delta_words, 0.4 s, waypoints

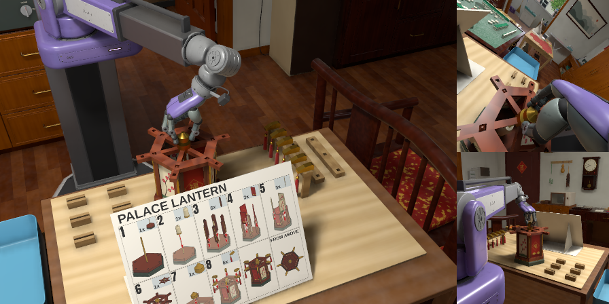R -123 768 991, 0 100 0, -98 0 -19, 27, tips 15 26 123, 23 67 123, 6 68 123, -8 28 65, -17 31 57. Base. Camera 1803, 0 64 77, 100 1 0

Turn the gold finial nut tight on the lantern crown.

R right 1 ccw 41 open 8t500496500i500503500m500504500r499501504l500500502 B500500500
